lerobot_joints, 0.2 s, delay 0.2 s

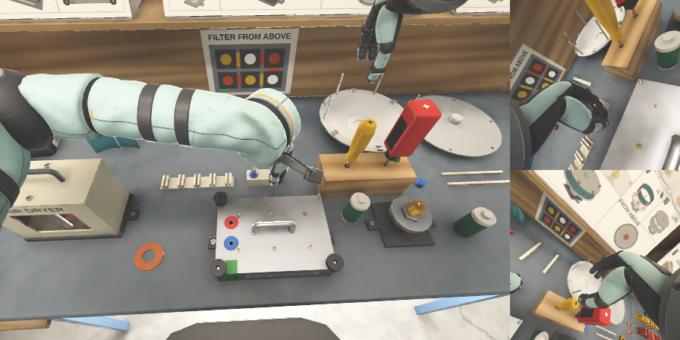R joints 106 73 -62 122 121 -118 121, 461 -181 1153, 0 0 -100, 98 -18 0, 41, tips 12 13 104, 20 66 105, 6 66 105. L joints 94 29 -77 109 88 -95 107, 423 -64 941, -14 7 -99, -90 40 16, 20, tips 13 -23 104, 20 -55 105, 5 -56 105. Torso joints 232. Base. Head -3 46. Camera 145 -5 1346, 59 -3 -81, -5 -100 1
{"right_j1.pos": 105.6, "right_j2.pos": 73.4, "right_j3.pos": -62.3, "right_j4.pos": 122.0, "right_j5.pos": 120.7, "right_j6.pos": -117.8, "right_j7.pos": 121.3, "right_grip.pos": 50, "right_thumb_x.pos": 12.5, "right_thumb_y.pos": 12.8, "right_thumb_z.pos": 104.1, "right_index_x.pos": 20.3, "right_index_y.pos": 65.9, "right_index_z.pos": 105.4, "right_middle_x.pos": 5.7, "right_middle_y.pos": 66.1, "right_middle_z.pos": 105.0, "left_j1.pos": 93.6, "left_j2.pos": 29.4, "left_j3.pos": -77.4, "left_j4.pos": 109.0, "left_j5.pos": 88.4, "left_j6.pos": -94.8, "left_j7.pos": 106.9, "left_grip.pos": 24, "left_thumb_x.pos": 13.1, "left_thumb_y.pos": -23.1, "left_thumb_z.pos": 104.5, "left_index_x.pos": 20.3, "left_index_y.pos": -54.7, "left_index_z.pos": 104.9, "left_middle_x.pos": 4.9, "left_middle_y.pos": -55.9, "left_middle_z.pos": 105.1, "t1.pos": 231.7, "forward.pos": 0.0, "left.pos": 0.0, "turn_left.pos": 0.0, "pan.pos": -2.8, "tilt.pos": 45.9}

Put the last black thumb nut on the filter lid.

{"right_j1.pos": 105.6, "right_j2.pos": 73.3, "right_j3.pos": -62.3, "right_j4.pos": 122.0, "right_j5.pos": 120.7, "right_j6.pos": -117.8, "right_j7.pos": 121.4, "right_grip.pos": 51, "right_thumb_x.pos": 11.9, "right_thumb_y.pos": 12.7, "right_thumb_z.pos": 104.0, "right_index_x.pos": 20.1, "right_index_y.pos": 66.2, "right_index_z.pos": 104.9, "right_middle_x.pos": 5.8, "right_middle_y.pos": 66.2, "right_middle_z.pos": 105.0, "left_j1.pos": 95.3, "left_j2.pos": 17.4, "left_j3.pos": -79.8, "left_j4.pos": 105.2, "left_j5.pos": 79.1, "left_j6.pos": -95.4, "left_j7.pos": 113.8, "left_grip.pos": 6, "left_thumb_x.pos": 14.0, "left_thumb_y.pos": -34.0, "left_thumb_z.pos": 101.7, "left_index_x.pos": 19.6, "left_index_y.pos": -50.5, "left_index_z.pos": 103.8, "left_middle_x.pos": 5.5, "left_middle_y.pos": -49.4, "left_middle_z.pos": 103.4, "t1.pos": 231.6, "forward.pos": -0.1, "left.pos": -0.1, "turn_left.pos": 0.0, "pan.pos": -2.7, "tilt.pos": 45.9}
